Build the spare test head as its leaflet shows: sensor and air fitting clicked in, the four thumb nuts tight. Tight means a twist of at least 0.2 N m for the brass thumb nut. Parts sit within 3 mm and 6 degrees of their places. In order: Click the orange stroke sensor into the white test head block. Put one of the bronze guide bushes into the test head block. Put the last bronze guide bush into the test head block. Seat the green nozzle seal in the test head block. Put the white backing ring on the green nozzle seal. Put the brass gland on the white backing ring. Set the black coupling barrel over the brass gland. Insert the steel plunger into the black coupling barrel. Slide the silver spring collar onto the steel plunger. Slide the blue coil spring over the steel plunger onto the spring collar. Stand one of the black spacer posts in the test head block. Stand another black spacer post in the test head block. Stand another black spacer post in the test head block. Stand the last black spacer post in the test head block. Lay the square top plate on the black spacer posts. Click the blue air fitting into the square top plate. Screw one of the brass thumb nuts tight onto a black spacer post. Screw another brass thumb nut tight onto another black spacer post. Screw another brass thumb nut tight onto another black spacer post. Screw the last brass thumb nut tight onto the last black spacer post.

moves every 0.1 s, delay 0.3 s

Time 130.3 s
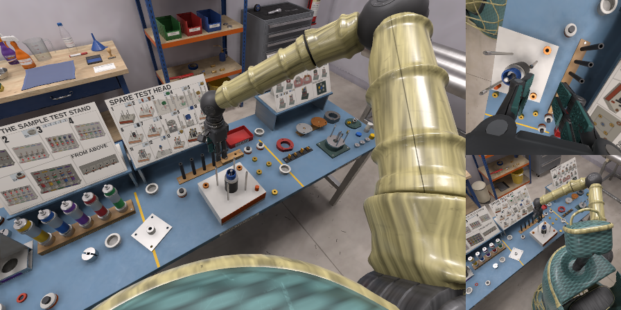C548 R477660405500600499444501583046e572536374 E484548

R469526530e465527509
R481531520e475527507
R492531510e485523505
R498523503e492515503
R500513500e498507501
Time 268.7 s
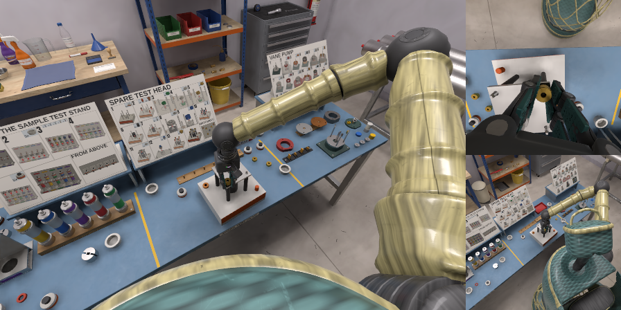C548 R493668371500600499400500497021e598552371 E484548

R499500499500552500500e502504500
R499500499500552500500e501504500
R499500500500551500500e501505500
R499500500500551500500e501505500
R499500500500552500500e501505500
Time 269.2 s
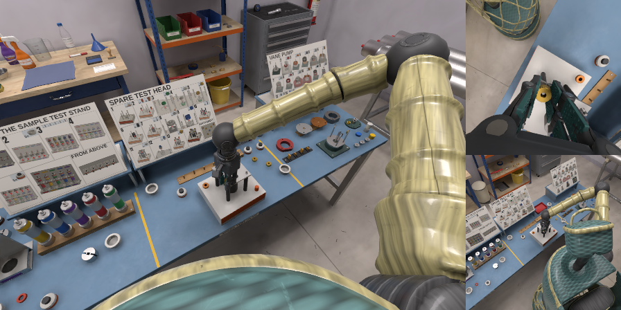C548 R492668371499600500443500582021e599554371 E484548

R499500500500552500500e501505500
R499500500500551500500e501505500
R499500500500551500500e501505500
R499500500500551500500e501505500
R499500500500552500500e501505500
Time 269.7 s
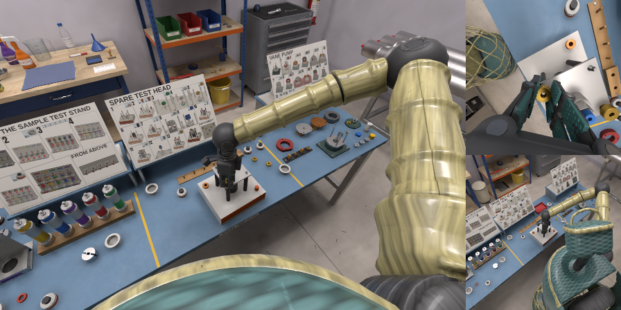C548 R492668371499600500536500593021e600557371 E484548

R499500500500552500500e501505500
R499500500500551500500e501505500
R499500500500551500500e501505500
R499500500500552500500e501506500
R499500500500552500500e501506500
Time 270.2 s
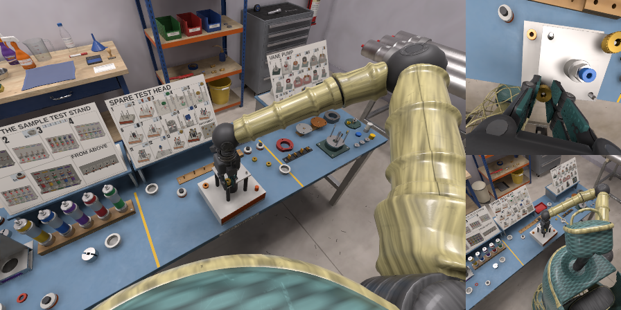C548 R492668371500600500597500522021e601559371 E484548

R500500500500551500500e503506499
R500500500500551500500e503507499
R500500500500552500500
R500500500500548500500e500504500
R500500500500529500500
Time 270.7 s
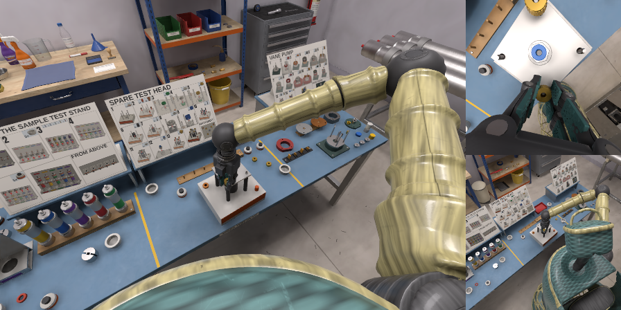C548 R493668371500600500573500431021e603562370 E484548

R500500500500510500500
hold
hold
hold
R500500500500500500515
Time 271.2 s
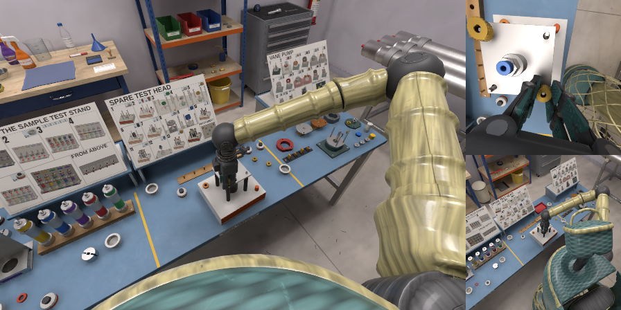C548 R492668371500600500535500406021e603563370 E484548

R500500500500500500513
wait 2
R499500499500497500500
R499500499500478500500e500501500
R499500500500459500500
R500500500500451500500e496493501
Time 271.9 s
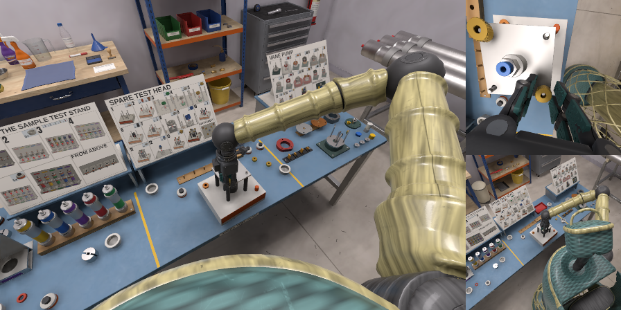C548 R492668371500600500535500406034e603563370 E484548

R500499500500448500500e499495500
R500499499500448500500
R500500499500449500500e498495500
R499499500500449500500e496495501
R499500500500448499500e498496501
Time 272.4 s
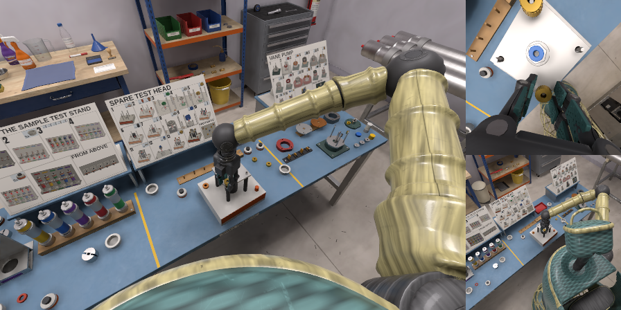C548 R493668371500600500592500461034e602561371 E484548

R499499500500448500500
R500500499500449500500e499496500
R500499500500449500500
R500500500500449500500e496496501
R499500500500449500500e499497500
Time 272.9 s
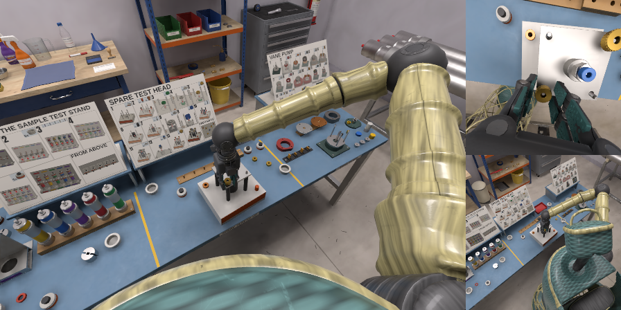C548 R492668371500600500584500555034e601558371 E484548

R500500500500449500500
R500500500500449500500e499496500
R499499500500448500500
R499500499500448500500e497496501
R499499500500449500500e500497500
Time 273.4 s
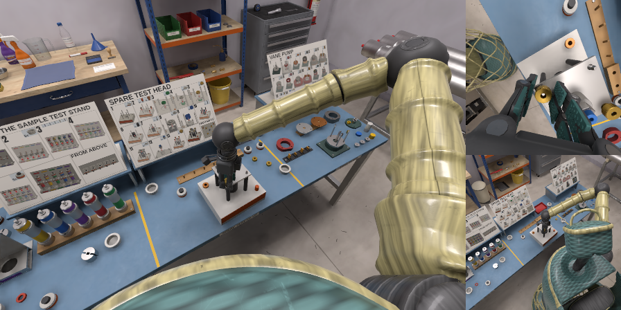C548 R493668371500600500502500600034e600555371 E484548

R500500500500449500500
R500500500500449500500e499496500
R500499499500449500500
R500500499500449500500e499497500
R499499500500448500500
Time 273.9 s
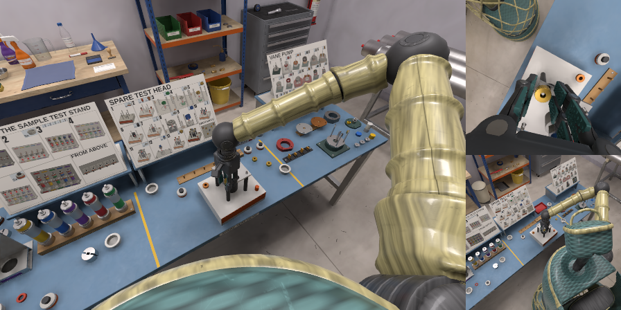C548 R492668371500600499417500556034e598553371 E484548

R500500500500452500500e497497501
R500499500500471500500
R500500500500490500500
hold
R500500500500500500479
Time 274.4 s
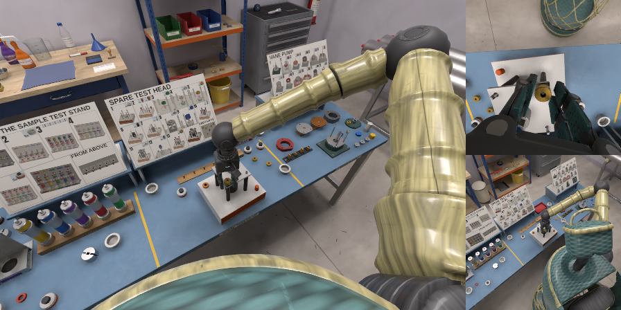C548 R492669371500600499405500469034e597551371 E484548

hold
hold
hold
hold
R500500500500500500491
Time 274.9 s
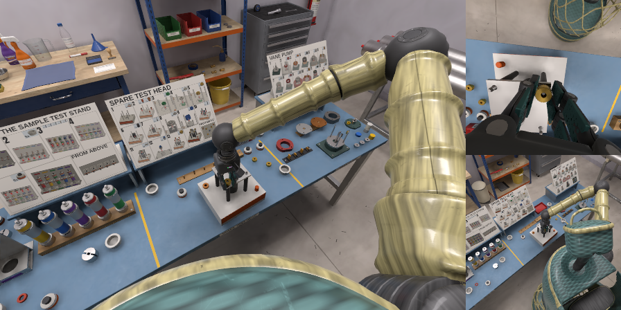C548 R492669371500600499406500465022e597551371 E484548

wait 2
R499500500500522500500e501503500
R499500500500544500500e504505499
R500500500500550500500
R500500499500551500500e501504500
R499500499500551500500e504506500
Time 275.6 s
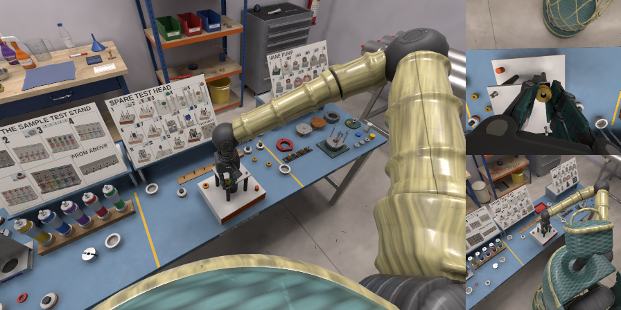C548 R492668371500600499400500497021e597552371 E484548

R499500500500551500500
R499500500500551500500e502505500
R499500500500551500500e502506500
R499500500500550500500e501505500
R499500500500550500500e501505500
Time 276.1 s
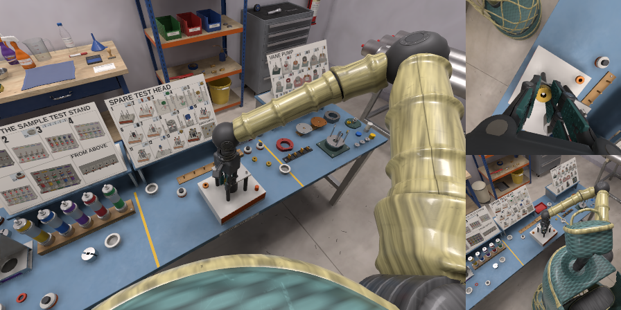C548 R492668371499600500441500581021e599554371 E484548

R499500500500551500500e501505500
R499500500500551500500e501505500
R499500500500551499500e503505500
R499500500500551500500
R499500500500551500500e502505500
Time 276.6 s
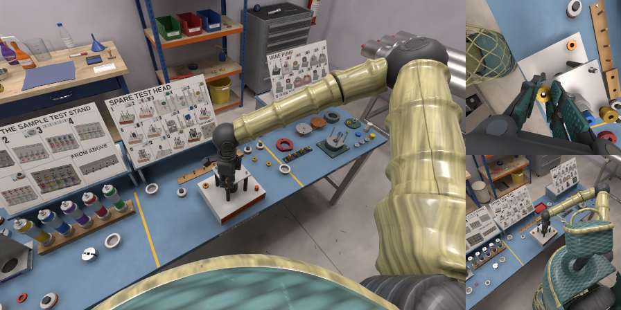C548 R492669371499600500533500594021e600557371 E484548

R499500500500551500500
R499500500500551500500e502506500
R499500500500551500500
R499500500500548500500e501505500
R500500500500537500500
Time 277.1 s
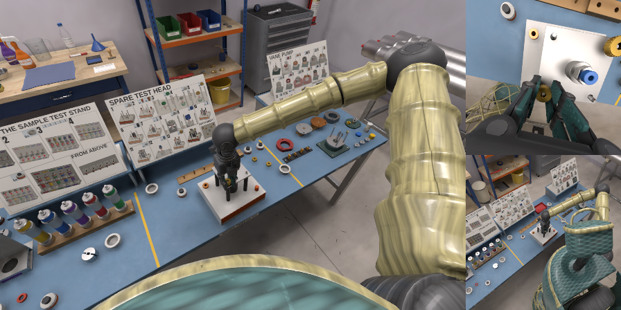C548 R492669371500600500596500527021e601559371 E484548

R500500500500525500500e503506499
R499500500500516500500
R499500500500510500500
R499500500500506500500
hold
